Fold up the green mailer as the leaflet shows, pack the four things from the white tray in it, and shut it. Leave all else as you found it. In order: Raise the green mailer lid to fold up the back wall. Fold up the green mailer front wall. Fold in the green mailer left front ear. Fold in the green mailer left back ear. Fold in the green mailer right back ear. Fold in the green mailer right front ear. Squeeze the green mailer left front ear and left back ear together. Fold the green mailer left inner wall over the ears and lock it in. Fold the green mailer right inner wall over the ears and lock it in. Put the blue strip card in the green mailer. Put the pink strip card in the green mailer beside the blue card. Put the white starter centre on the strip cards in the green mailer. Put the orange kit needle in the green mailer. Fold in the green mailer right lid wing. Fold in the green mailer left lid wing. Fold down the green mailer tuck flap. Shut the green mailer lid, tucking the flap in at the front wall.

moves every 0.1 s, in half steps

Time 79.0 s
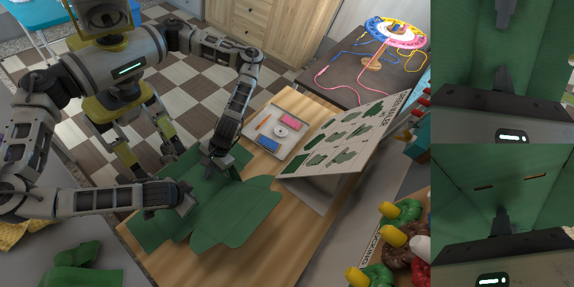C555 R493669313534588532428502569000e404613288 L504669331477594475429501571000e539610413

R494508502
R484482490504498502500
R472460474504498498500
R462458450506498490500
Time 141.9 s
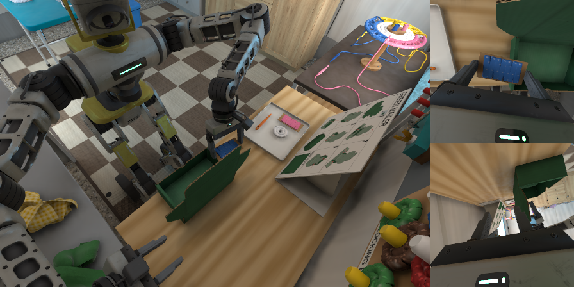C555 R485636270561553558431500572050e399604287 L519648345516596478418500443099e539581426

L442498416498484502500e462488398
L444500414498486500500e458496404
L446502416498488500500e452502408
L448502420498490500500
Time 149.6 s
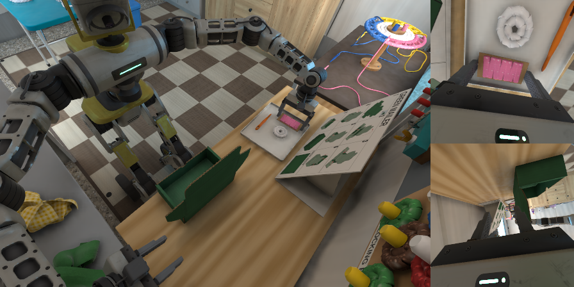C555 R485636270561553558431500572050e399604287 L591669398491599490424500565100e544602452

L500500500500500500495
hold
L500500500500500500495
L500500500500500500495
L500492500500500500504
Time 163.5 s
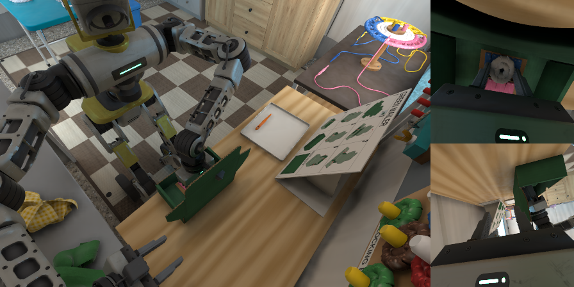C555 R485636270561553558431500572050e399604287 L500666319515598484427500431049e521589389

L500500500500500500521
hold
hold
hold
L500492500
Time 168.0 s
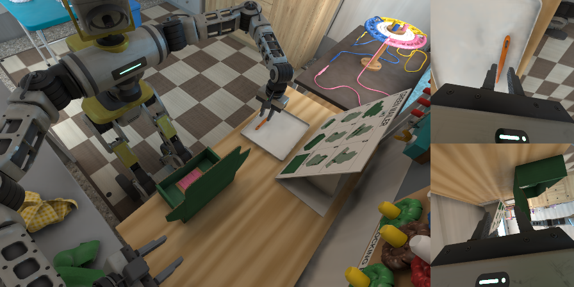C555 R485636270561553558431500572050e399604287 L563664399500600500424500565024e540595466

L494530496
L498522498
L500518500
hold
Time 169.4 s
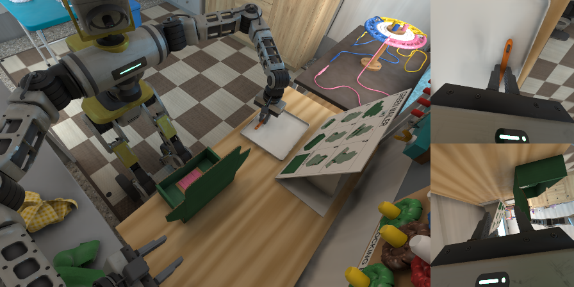C555 R485636270561553558431500572050e399604287 L562669398500600500424500565012e540597465

L500500500500500500497
hold
L500500500500500500497
L500500500500500500497
L500500500500500500497
L500498500500500500497
L500486500500500500497
L500472498500500500497
L494458494500500500497
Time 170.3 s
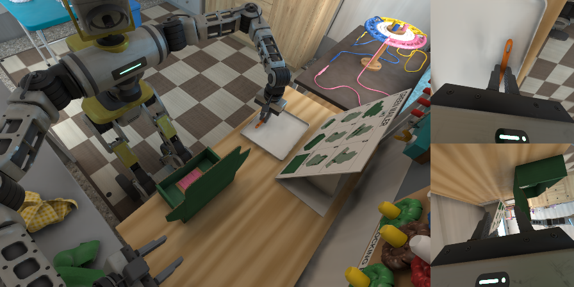C555 R485636270561553558431500572050e399604287 L563666398500600500424500565011e540596465

L486450484500500500497
L468456464500502500497e504476476
L450470444500504500497e508472458
L440478432500506500497
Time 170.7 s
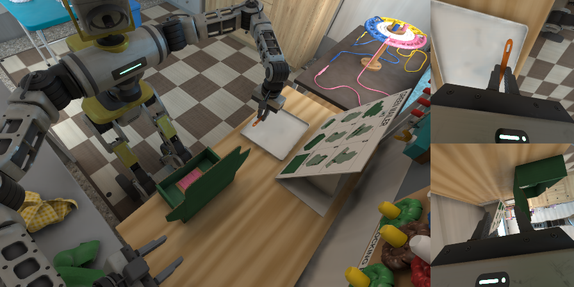C555 R485636270561553558431500572050e399604287 L556657391500600500425500566011e541591461

L436478426500506500497
L432480424500504500497
L432480424500504500497e502476426
L432480426500506502497e498476426
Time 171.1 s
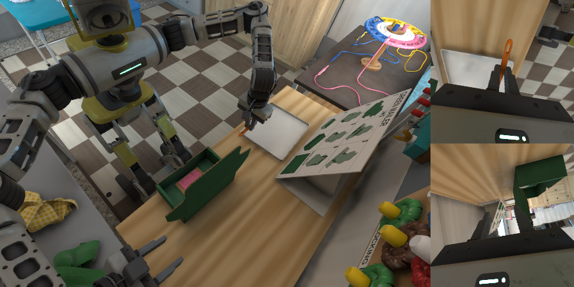C555 R485636270561553558431500572050e399604287 L541653374500600500427500569011e542587445

L434480426500506502497e494478422
L430484428500504500497e490484420
L426488428498502500497e484486420
L426492430498502500504e480488420
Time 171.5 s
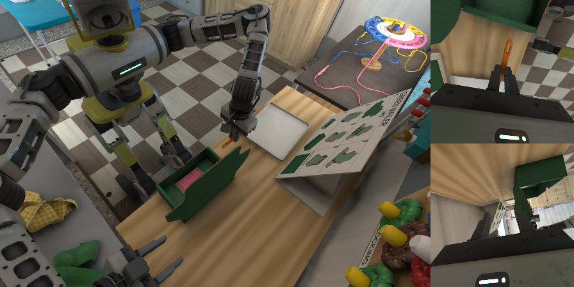C555 R485636270561553558431500572050e399604287 L525649358500600500430500571011e540583427

L424496434e474490418
L422500434500502500500e470494420
L420500434e464496420
L420502436e460500422
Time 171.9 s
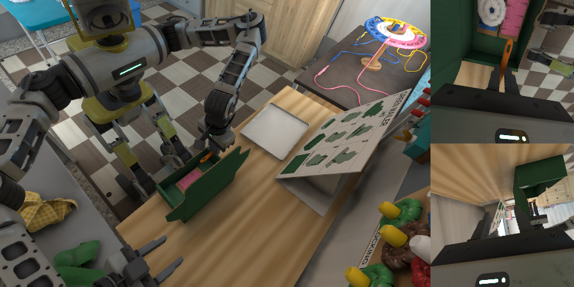C555 R485636270561553558431500572050e399604287 L508648343500600501431500572011e533581409

L422504438498502502500e456502426
L432510446
L444520456
L466542472
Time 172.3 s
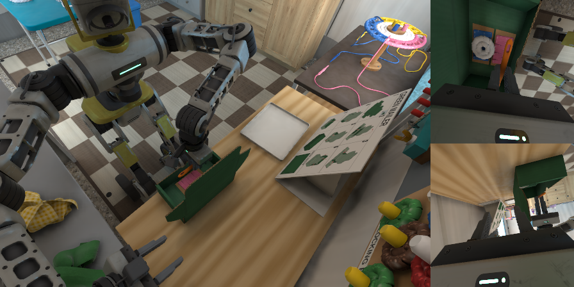C555 R485636270561553558431500572050e399604287 L494650332500600500431500573011e524583395

L484562486
L496562496
L500550500e498520490
L500534500
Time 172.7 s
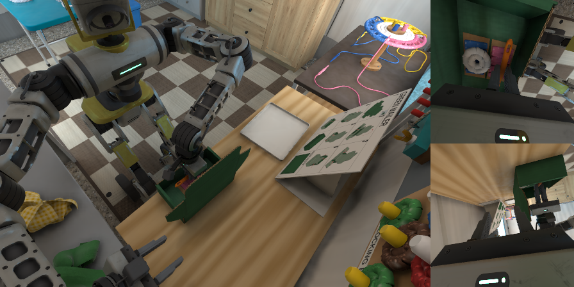C555 R485636270561553558431500572050e399604287 L490663329500600500431500573011e523589391

L500522500
L502512500
L502506500
hold
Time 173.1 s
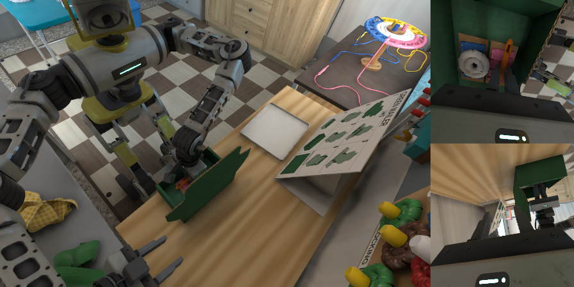C555 R485636270561553558431500572050e399604287 L490667329500600500431500573011e523591390

hold
hold
R500502502 L500500500500500500512
R502504506 L500498500
R506506510 L500488500
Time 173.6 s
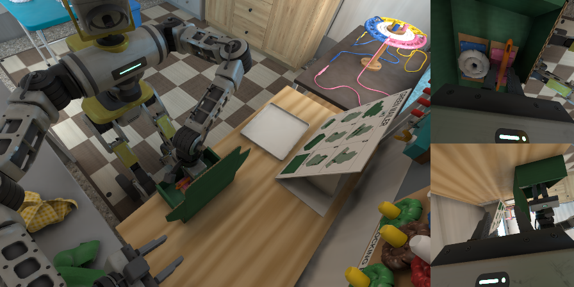C555 R485636270561553558431500572050e399604287 L490667329500600500431500573023e523591390

R510508512 L500474500
R512512518 L500454500
R514514524 L500438502
R514514524 L508436506e500464514
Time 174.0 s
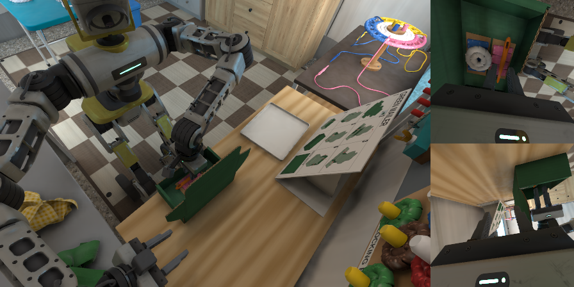C555 R488639274561553558431500572050e398605287 L490657329500600500431500573023e523586392

R514514522 L520446510
R512514518 L538466520
R510510516 L550484526
R508506512 L542494522
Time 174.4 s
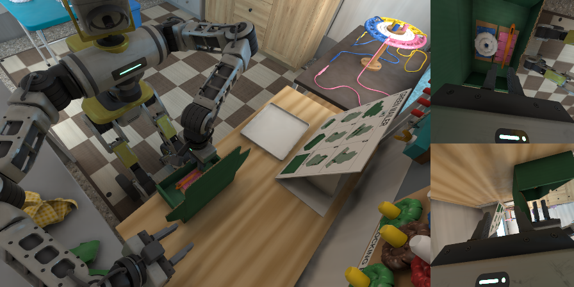C555 R491642279561553558431500572050e398606287 L498649333500600500431500573023e527582399

R504504506 L526496514
L512498506
L506500502
hold
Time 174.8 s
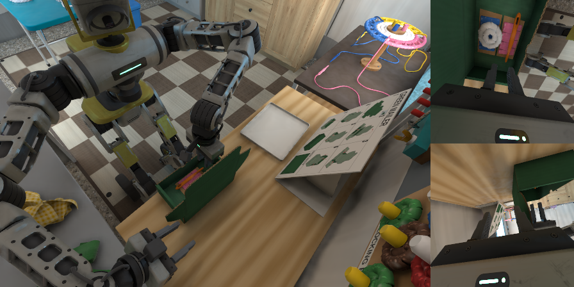C555 R491642279561553558431500572050e398606287 L502648335500600500431500573023e529582401

hold
hold
L510502506500500500540
L522504514500500500540
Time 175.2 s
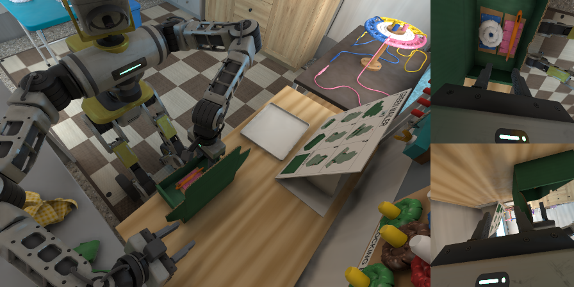C555 R491642279561553558431500572050e398606287 L503649336500600500431500573058e529582402

L540506526500500500540e520498534
L552510534500500500535e524500540
L546520530e522508536
R500500502 L530530520
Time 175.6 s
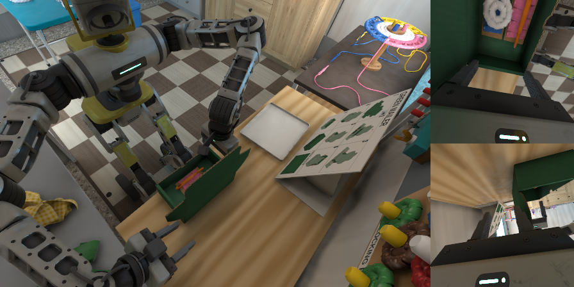C555 R492642279561553558431500572050e398606287 L512651342499600499431500573098e534583410

R494500510 L514532508
R488500520 L504528502
R478500536e458492498 L502524500
R476502550e448490500
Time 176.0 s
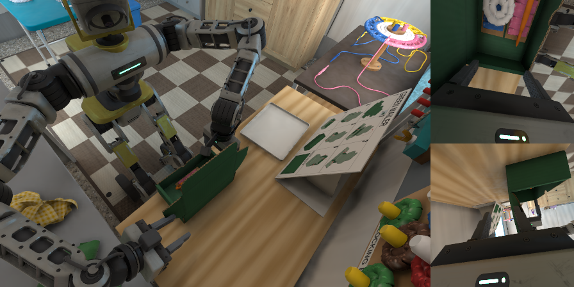C555 R488642285562553558431501573049e392605287 L514654343499600499431500573098e535585411

R492502560e466494500 L502524502
R514500564e490496500
R536500558e516496500
R546502548
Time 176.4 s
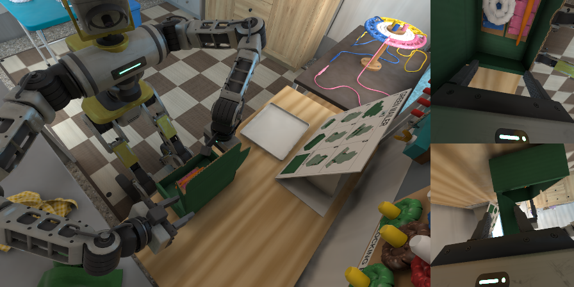C555 R491642298561554558431501572050e389604287 L514654343500600499432500573098e535585411

R540502534 L500524500502498500500
R526502520
R514500510
R508500504
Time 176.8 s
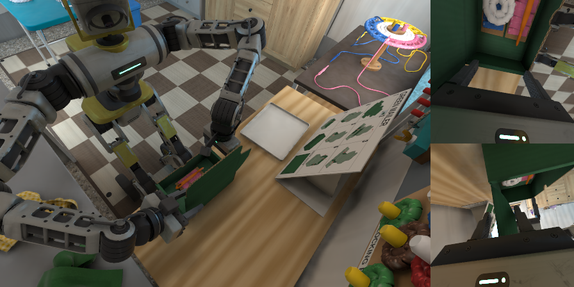C555 R496642302561553558431500572050e393604287 L514654343500600500431500573098e535585411

hold
hold
hold
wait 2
R504502498
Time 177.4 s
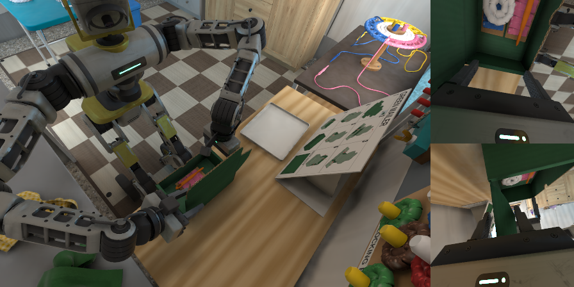C555 R496642302561553558431501572050e393604287 L514654343500600500431500573098e535585411

hold
R504504498
hold
hold
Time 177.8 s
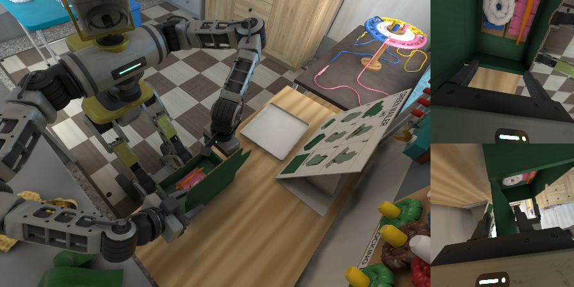C555 R496642302561553558431501572050e393604287 L514654343500600500431500573098e535585411

R502502498502500500460
R502502498502500500460
R502502498500500500460
hold
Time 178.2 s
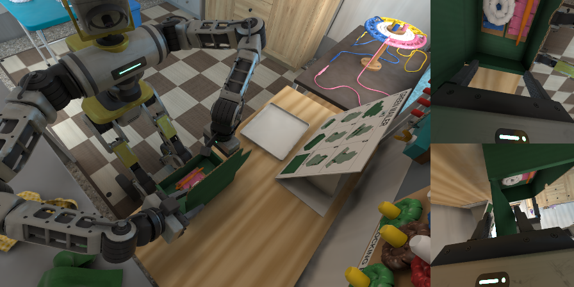C555 R496642302561553559431500572049e393604287 L514654343500600500431500573098e535585411

hold
R502502496500500502463
R502502498
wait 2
L502512500
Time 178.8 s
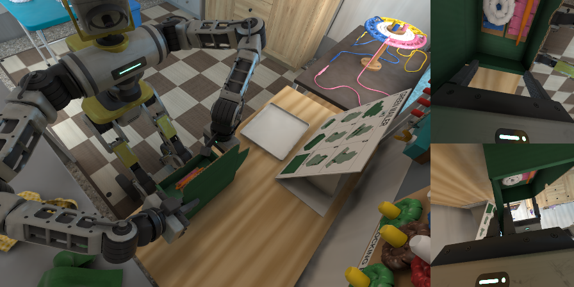C555 R496642302561553559430500572008e394604287 L514654343500600500431500573098e535585411

L504498502
R500502498500502500500 L508478506
L516460514
R500502500 L532456530e508476540
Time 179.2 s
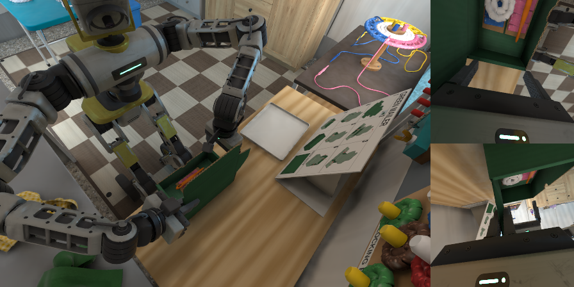C555 R496642302561553559431500572008e393604287 L516649345500600500431500572098e536583413

L548464542
L548472538
L542476522500498500500
L538480496
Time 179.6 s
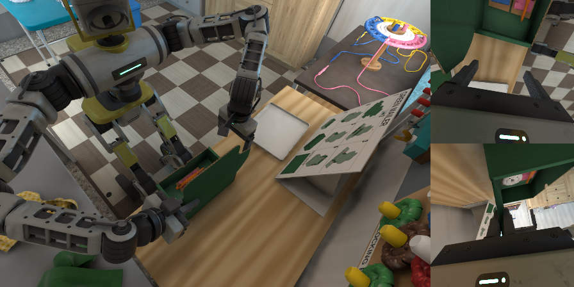C555 R496642302561553559431500572008e393604287 L526642352500600500430500572098e538581423

L534482474
L512490466
L488496468
L474498474e488492474
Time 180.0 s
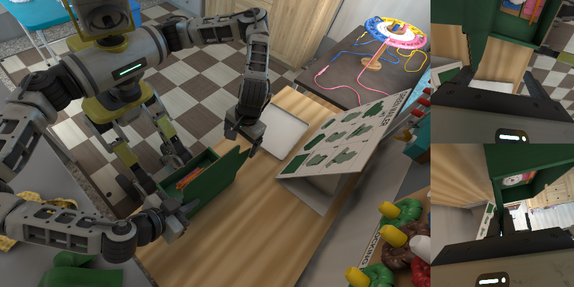C555 R497642302561553559431500572008e393604287 L529640347499600500430499572098e536581417

L466498484e488488480
L458498506500498500500
L452500526500496500500
L446498522
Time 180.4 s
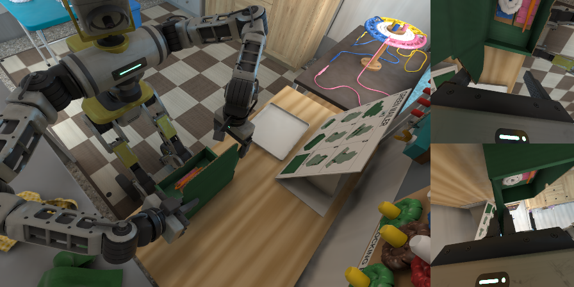C555 R496642302560553560430500571008e394605287 L521639346500600500429500571099e535579417

L442496506
L450496480500508500500
L462498460500516502500e480496456
L480500446500516502500
